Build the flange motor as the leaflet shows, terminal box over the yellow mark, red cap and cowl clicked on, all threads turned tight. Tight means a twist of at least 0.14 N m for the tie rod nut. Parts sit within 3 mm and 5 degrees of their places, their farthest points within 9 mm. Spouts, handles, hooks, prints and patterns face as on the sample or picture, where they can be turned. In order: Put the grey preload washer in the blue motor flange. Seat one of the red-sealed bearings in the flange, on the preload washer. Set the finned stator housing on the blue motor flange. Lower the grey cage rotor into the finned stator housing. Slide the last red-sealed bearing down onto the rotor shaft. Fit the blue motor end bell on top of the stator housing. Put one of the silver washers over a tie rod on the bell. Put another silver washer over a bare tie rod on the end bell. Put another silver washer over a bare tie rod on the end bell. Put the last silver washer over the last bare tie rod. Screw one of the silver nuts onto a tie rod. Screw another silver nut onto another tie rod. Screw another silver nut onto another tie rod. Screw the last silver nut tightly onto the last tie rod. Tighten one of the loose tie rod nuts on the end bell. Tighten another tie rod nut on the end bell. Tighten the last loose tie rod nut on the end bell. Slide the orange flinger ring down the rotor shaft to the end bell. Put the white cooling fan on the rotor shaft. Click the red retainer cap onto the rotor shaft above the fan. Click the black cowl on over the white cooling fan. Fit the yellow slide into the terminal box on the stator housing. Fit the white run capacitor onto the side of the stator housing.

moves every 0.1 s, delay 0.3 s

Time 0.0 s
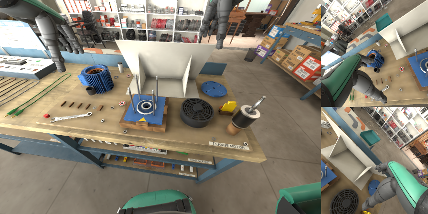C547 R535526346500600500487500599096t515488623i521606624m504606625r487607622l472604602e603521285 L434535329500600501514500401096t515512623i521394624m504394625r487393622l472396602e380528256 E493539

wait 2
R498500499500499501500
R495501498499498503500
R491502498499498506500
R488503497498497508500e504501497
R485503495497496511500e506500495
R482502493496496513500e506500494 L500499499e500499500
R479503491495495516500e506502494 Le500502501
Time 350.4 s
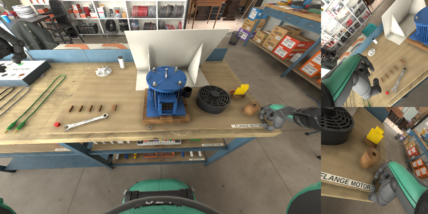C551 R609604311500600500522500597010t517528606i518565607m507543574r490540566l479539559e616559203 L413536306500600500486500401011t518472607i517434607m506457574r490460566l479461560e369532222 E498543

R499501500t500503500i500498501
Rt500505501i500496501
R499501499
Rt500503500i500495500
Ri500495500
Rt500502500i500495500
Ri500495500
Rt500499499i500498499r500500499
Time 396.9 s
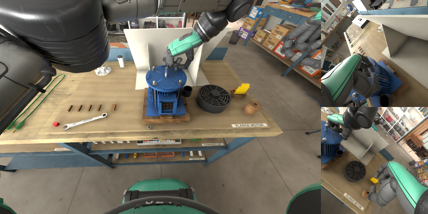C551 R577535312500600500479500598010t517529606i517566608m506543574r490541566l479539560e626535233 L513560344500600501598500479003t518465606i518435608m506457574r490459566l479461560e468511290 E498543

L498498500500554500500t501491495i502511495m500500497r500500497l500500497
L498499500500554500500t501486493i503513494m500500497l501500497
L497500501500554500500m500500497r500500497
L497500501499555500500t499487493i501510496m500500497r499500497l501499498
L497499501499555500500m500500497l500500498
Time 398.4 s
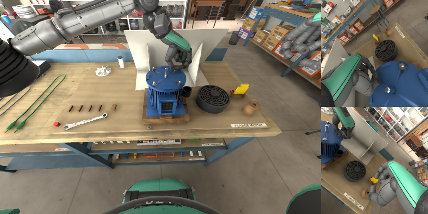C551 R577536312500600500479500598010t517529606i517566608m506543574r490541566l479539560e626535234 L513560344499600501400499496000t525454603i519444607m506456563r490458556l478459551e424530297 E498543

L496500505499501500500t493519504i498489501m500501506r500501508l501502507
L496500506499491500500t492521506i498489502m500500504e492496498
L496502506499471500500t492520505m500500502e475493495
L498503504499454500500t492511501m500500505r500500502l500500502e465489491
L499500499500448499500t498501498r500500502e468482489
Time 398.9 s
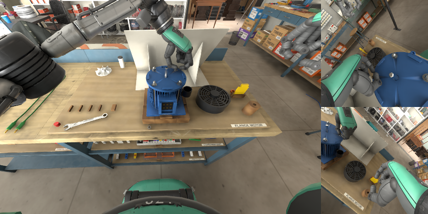C551 R577536312500600500479500598010t517529606i517566608m506543574r490541566l479539560e626535234 L513560345500600502402500518006t523467606i518436607m506457569r490460564l479461557e429530299 E498543

L500499497500448499500t500496498l500500501
L500499497500449499500
L500500498500448499500
L500500500500447500500e516473499
L500500500500446500500
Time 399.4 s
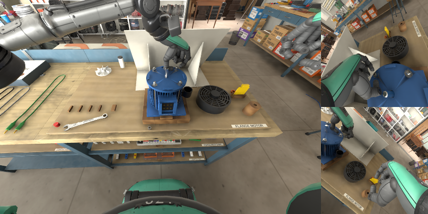C551 R577536312500600500479500598010t517529606i517566608m506543574r490541566l479539560e626535234 L512560345500600501418500443014t517474606i517433608m506457574r490460566l479461559e418524294 E498543

L500499499500445500500
L500499499500445500500e545485504
L501499499500445500500
L501500499500445501500e553495501
L501500499499446501500
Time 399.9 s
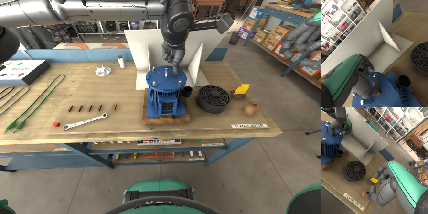C551 R577536312500600500479500598010t517529606i517566608m506543574r490541566l479539560e626535233 L512560345501600501499501400013t517473606i517433608m506457574r490460566l479461559e427512294 E498543

L501499498499446500500t500499500i500502500
L502500498499445500500i500502499e554512495
Re500499500 L502501498499449501500t501495499i501506498m500500498r500500497l500500498e555503487
L501500499500466501500t501497500i501504500m500500501r499500500l501500500e540498487
L501498499501485500500t500497501i500504501m500500501r500500501l500500501
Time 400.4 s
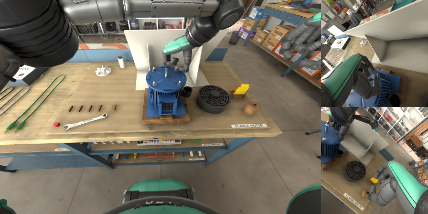C551 R577536312500600500479500598010t517529606i517566608m506543574r490541566l479539560e626535233 L512560345501600501583500444012t517473606i517434608m506457574r490460566l479461559e453511295 E498543

L500499499500497499500t500498501i500504501
L498499500499506500500t500497500i500499500
L498501500499525500500t500497500i500499500e474498509
L499500500500543500500t500497500
L499499500501552500500t500497500e446495510
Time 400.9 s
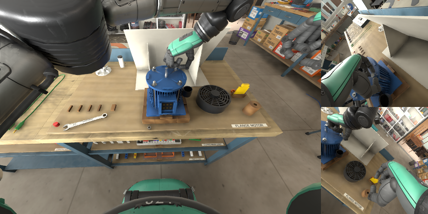C551 R577536312500600500479500598010t517529606i517566608m506543574r490541566l479539560e626535233 L513560344500600501598500481005t518468607i518439608m506457574r490460566l478461560e468512290 E498543

L498499500500554500500t500500499i500502499
L498500500500554500500t500495496i501507496m500500498r500500498l501500498
L498499501500554500500t500489493i502512494m500500497r500500497l501500497
L498500501500554500500t501485492i503512494m500500497
L497500502500554500500m500500497r500500497l501500497
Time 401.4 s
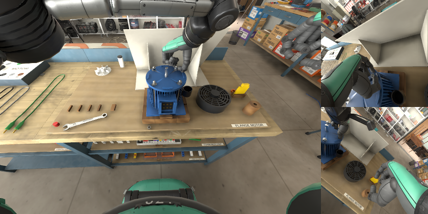C551 R577536312500600500479500598010t517529606i517566608m506543574r490541566l479539560e626535233 L513560344500600501554501416003t519467607i518439607m506457574r490460566l478461560e448509295 E498543

L497499502500554500500t499486492i501512494m500500497r500500497e457515495
L497499502499554499500m500500497l500500498
L497499503499553499500t499487492m500500497r500500497l500500498
L497498506500551499500t500486492i497507497m500500497l500500498
L498498508500551499500t500486493m500500497r500500497l500499498
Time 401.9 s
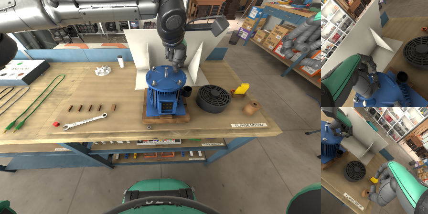C551 R577536312500600500479500598010t517529606i517566608m506543574r490541566l479539560e626535234 L513560344499600501451500413000t519462605i524448604m506457569r491460561l479461555e420516294 E498543

L499498509500551499500t501486492i498508496m500500497l500499498e514522508
L498498510499552499500t500486491i500510494m500499498r499499498e525517509
L497499510499551499500t499488492i501511494
L497501510499537499500t499493495i501507496m500500501r500499501l500500501
L496501510499519499500t497504499i499496500m500500502r500500502
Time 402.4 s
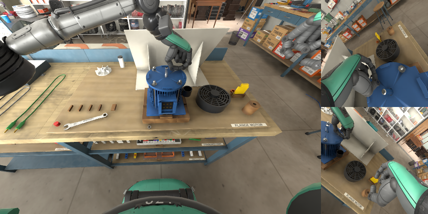C551 R577536312500600500479500598010t517529606i517566608m506543574r490541566l479539560e626536234 L514560344499600502401499488000t521457605i520449605m506456564r490460558l479460552e422528297 E498543

L495501510499505500500t495514502i498487502m500499506r500501505l500501504
L495501508499496500500t494517504i498486503m500500505
L497501507499478500500t492519505
L498503506499459500500t491516503m500500502r500500502l500500502e468491492
L499501501499450499500t497503499i500499500m500500505r500500502e467483490
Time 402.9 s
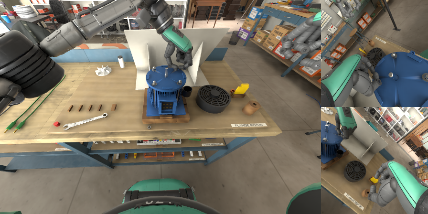C551 R577536312500600500479500598010t517529606i517566608m506543574r490541566l479539560e626536234 L513560344500600502403500523000t524461604i518440607m506456568r490460561l478461555e431531299 E498543

L499499497500448499500t500497498r500500502l501500502
L500499497500448499500r500500502
L500500498500448499500r500500502l500500502
L500501499499448499500e512472498
L500500500500447500500l500500501
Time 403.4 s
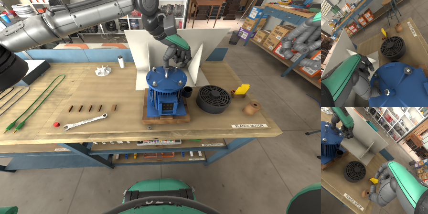C551 R577536312500600500479500598010t517529606i517566608m506543574r490541566l479539560e626536234 L512560345500600501414500449014t516474607i517433608m506456574r490460564l479461558e418525295 E498543

L500499500500445500500
L500499499500445500500
L500499499500445500500e547487503
L501500499500445501500
L501499498499445501500
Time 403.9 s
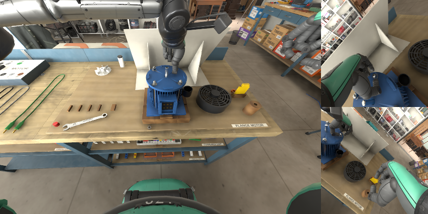C551 R577535312500600500479500598010t517529606i517566608m506543574r490541566l479539560e626535233 L512560345501600501491501400013t517473606i517433608m506456574r490460566l478461559e425512293 E498543

L501501498499445500500i500501500e554507499
L502500498499446500500t500498499i500502499
Re500501500 L502501498499446501500t501493498i501507497m500500498r500500498l501500498e557507489
L501500498499459500500t500498499i500502499m500500499r500499500l501500500e545501488
L501498499500481500500t501494498i501506498m500500498r500499498l500500499
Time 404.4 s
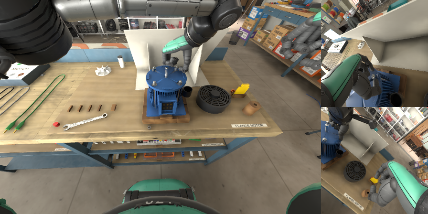C551 R577536312500600500479500598010t517529606i517566608m506543574r490541566l479539560e626535233 L512560345501600502578500438013t517473606i517434608m506456574r490460566l478461559e450510295 E498543

L500499499500496500500t500502502i499498502m500500501r500500501l500500501
Lt500502502
L499500500i499496502
hold
Lt500501500
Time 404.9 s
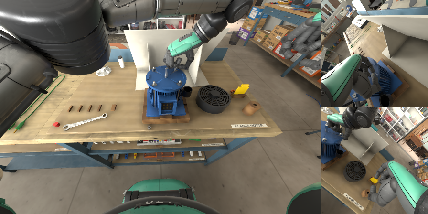C551 R577536312500600500479500598010t517529606i517566608m506543574r490541566l479539560e626536234 L513560344500600501598500480006t518468606i518438607m506456573r490460565l479461559e468512291 E498543

L501500500500502500500
L502500501500503500500t500496500i500504500
L501499501500501500500t500495500i501506500
L500499500500498500500
L500500500500500500500i501506500
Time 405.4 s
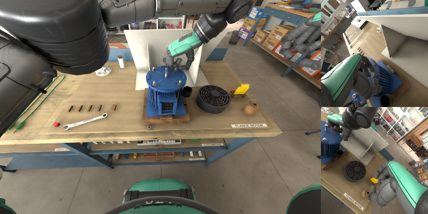C551 R577536312500600500479500598010t517529606i517566608m506543574r490541566l479539560e626536233 L513560344500600501597500478010t517470606i517435608m506456574r490460566l479461559e467512291 E498543

L500500499500507500500t500499500i500501499
L499500499500526500500t500499500i500500499e472497509
L499500500500544500500t500498500
L499499500500552500500t500497500
L498499500500554500500t500501500i500501500
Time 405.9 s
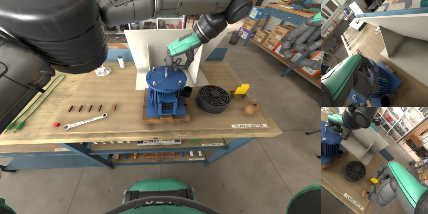C551 R577536312500600500479500598010t517529606i517566608m506543574r490541566l479539560e626536233 L513560344500600501593500463002t517465607i518440608m506456574r490460566l479461559e463511292 E498543

L498500500500554500500t500495496i501506497m500500499r500500499l500500499
L498500501500554500500t500489493i502511494m500500497r500500497l500500497
L497500501500554500500t501485491i503513492l501500497e450508498
L497499502500554500500m500500497r500500497
L497499502500553499500i503512493m500500497r500500497l501499498
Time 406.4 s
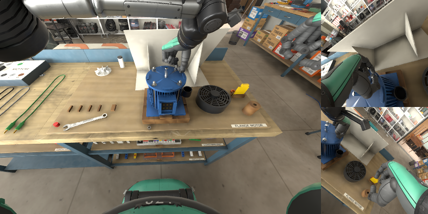C551 R577536312500600500479500598010t517529606i517566608m506543574r490541566l479539560e626536233 L513560345500600501531501405000t519464606i519443607m506456573r490460565l479461559e441509295 E498543

L497499502499553499500t498488493m500500497l500500498e468521497
L496499503499553499500t498487492i503513493m500500497r500500497l500500498
L496499504500552499500m500500497l500500498
L496500505500551499500t498490495m500500497r500499497l500499498
L496501505499551500500t495503503i499497502m500500506r500500504l500500504
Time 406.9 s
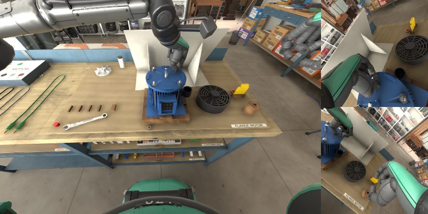C551 R577536312500600500479500598010t517529606i517566608m506543574r490541566l479539560e626536234 L514560344499600501439500421000t522457603i519446606m507456568r490460561l479461555e420516294 E498543

L496501506499552500500i500499501m499500508r500500507l500501506e528518510
L497501507499551499500t495500500i500503499r499499505e536508509
L498501507499536499500t494503500i500501499m500500502r500500502e531502506
L498501508499517499500t494510503i499495500m500500501r500500501e518500503
L498501508499503500500t493516502i498489500m500500501
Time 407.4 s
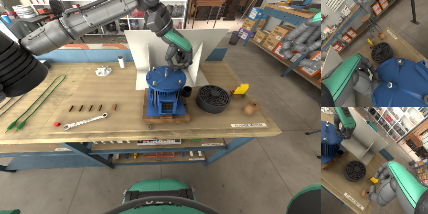C551 R577536312500600500479500598010t517529606i517566608m506543574r490541566l479539560e626536234 L514560344499600502400499503000t524457604i519445607m506457572r491460564l479461558e424528297 E498543

L498501507499495500500t493517503r500500501
L498502507499478500500t492517503i499494501
L498503506499461500500t491512502
L498501501499452500500t497502500e467485490
L499499497500451499500t499497499i500501500
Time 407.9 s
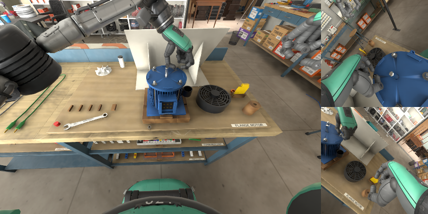C551 R577535312500600500479500598010t517529606i517566608m506543574r490541566l479539560e626536234 L513559345500600502402500521009t522470606i518435607m506457574r490460566l479461559e431528299 E498543

L500499497500451499500t501495499e484470489
L500500498499452499500t500499499i500502499
L500500500500466499500t501495498i501507497m500500498r500500498l500500499
L500501500500483500500t501497500i501504500m500500501r499500500l500500501
L500500500499496500500t500497501i500504501m500500501r500500501
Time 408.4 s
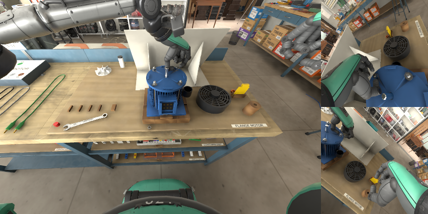C551 R577536312500600500479500598010t517529606i517566608m506543574r490541566l479539560e626536234 L513560346500600501425501434012t517473606i517435608m506457574r490460566l479461559e418517293 E498543

L500499500500504500500t500502501i500503501r500500501
L500499500500520500500i501505500
L500499501500537501500i501505500
L501500501500546500500i500505500
L501500501500548500500i500502500
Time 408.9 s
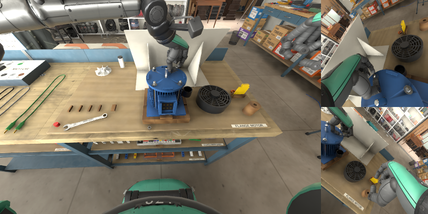C551 R577536312500600500479500598010t517529606i517566608m506543574r490541566l479539560e626536233 L513560345500600501431501428007t517471606i518441608m506457574r490460566l478461560e418515292 E498543

L501500501500549500500t501494498i501505497m500500499r500500499l501500499e526519510
L501500500500547500500t501488495i502510493m500500497r500500497l501500497
L500499499500531499500t501485493i503514490
L499499499500513499500m500500497r500500497l501500497
Lt501486494i504517490m500500497r500500497l501500497
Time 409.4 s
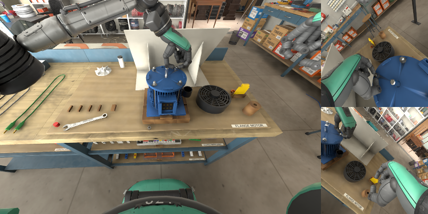C551 R577536312500600500479500598010t517529606i517566608m506543574r490541566l479539560e626536233 L513560346500600501400500501003t518469605i519444608m506457574r490460565l479461559e424526296 E498543

Li504517489m500500497r500500497
Lt500490495i503514491
L499500499t500496498i501506497m500500501r500500501l500500501
L499500499501499501500t500501499i500500499m500500502
L499499499t500502499i500499499
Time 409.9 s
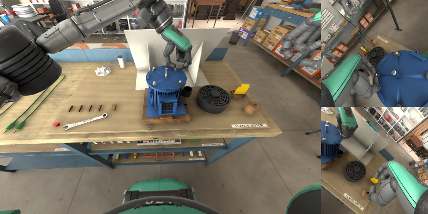C551 R577536312500600500479500598010t517529606i517566608m506543574r490541566l479539560e626536233 L513560346501600500402501521001t518466606i518444609m506457569r490460561l479461555e431529298 E498543

L499498499t500503500i500498499
L499496499t500503500i500497499
L500493500t500505501i499494500r500500501l500500501
L500487500i499492500m500500502r500500502l500500502
L500483500t499501501
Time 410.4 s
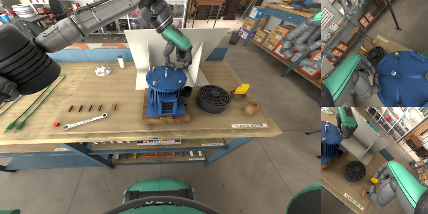C551 R577536312500600500479500598010t517529606i517566608m506543574r490541566l479539560e626536233 L513559345500600501402500520004t518469606i518442609m506457570r490460562l479461556e430528298 E498543

L500485500i500498499m500500502r500500502l500500502
L500490500m500500502
L500494500r500500502
Ll500500501
hold
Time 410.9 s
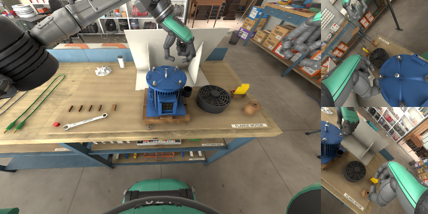C551 R577536312500600500479500598010t517529606i517566608m506543574r490541566l479539560e626536233 L513553346500600501402500520011t517472607i517434608m506457573r491460564l479461558e431526298 E498543

hold
L495499498500498500500
L490498496500496500500e483497496
L481497492500492500500e472496494
L473496489500488500500e462497490
L466494487500484500500e455498485
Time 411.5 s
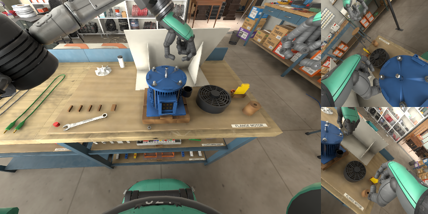C551 R577536312500600500479500598010t517529606i517566608m506543574r490541566l479539560e626536233 L513552345500600501402500519011t517472607i518434608m506457574r490460566l478461559e431525298 E498543

L462493485499482500500e452498480
L460493484499482500500e454497477
L460494484499482500500e457496474
L461493485500482500500
L461493484500482500500
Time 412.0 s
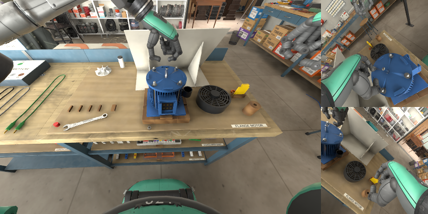C551 R577536312500600500479500598010t517529606i517566608m506543574r490541566l479539560e626536233 L498550340500600501400500496011t517472607i518434608m506457574r490460566l478461559e411523291 E498543

L460493484499481500500
L460493485499481500500
L460494485499482501500
L461494485500482501500
L461493485500482500500e476501464
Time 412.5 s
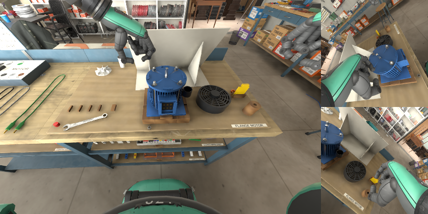C551 R577536312500600500479500598010t517529606i517566608m506543574r490541566l479539560e626536233 L477546331501600501407501463011t517472607i518434608m506457574r490460566l478461559e390522276 E498543

L461492484499482500500e481499463
L460493484499482500500
L460494485499482501500
L461493485500481501500
L461493485500481500500
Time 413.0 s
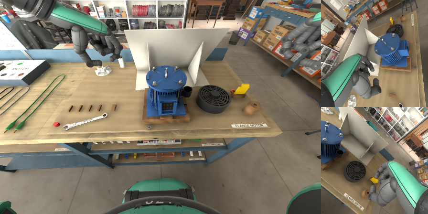C551 R577536312500600500479500598010t517529606i517566608m506543574r490541566l479539560e626536233 L454542322501600501427501432011t517472607i518434608m506457574r490460566l478461559e375523253 E498543

L461493485499482500500
L460493485499482501500
L461493485499482501500
L461493485500482500500
L465494486500484500500
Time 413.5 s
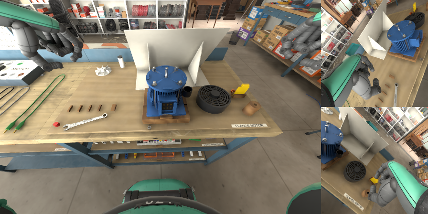C551 R577536312500600500479500598010t517529606i517566608m506543574r490541566l479539560e626536234 L435539315501600501451501413011t517472607i518434608m506457574r490460566l478461559e370527238 E498543

L470495488499486501500
L479496492499490501500
L487497495500493500500
L493499498
hold
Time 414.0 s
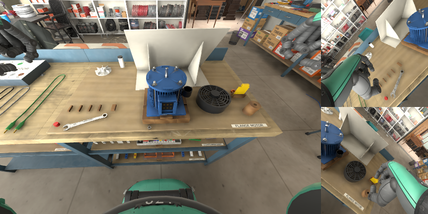C551 R577536312500600500479500598010t517529606i517566608m506543574r490541566l479539560e626536234 L415536307500600500482500402011t517472607i518434608m506457574r490460566l478461559e369532223 E498543

L500500500
hold
B500499500
B499492500
B497481501
B496470501
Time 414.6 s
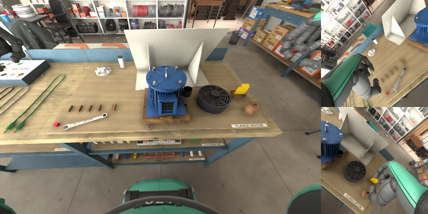C551 R577536312500600500479500598010t517529606i517566608m506543574r490541566l479539560e626536233 L413536306501600501486501401011t517472607i518434608m506457574r490460566l478461559e369532222 E498543

B495465501
B495467501
B497477501
hold
hold
